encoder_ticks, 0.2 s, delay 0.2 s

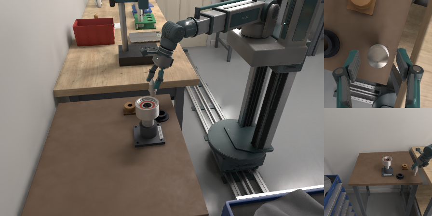R joints -29 90 72 58 -5 -67 -167, 652 317 93, 39 12 -91, 29 -96 0, 58. Torso joints 657. Camera 753 1239 628, -12 -80 -59, -99 15 0
1713,3076,72,58,1986,1287,153,58,657

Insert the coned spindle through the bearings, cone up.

1713,3068,72,58,1985,1296,154,58,657
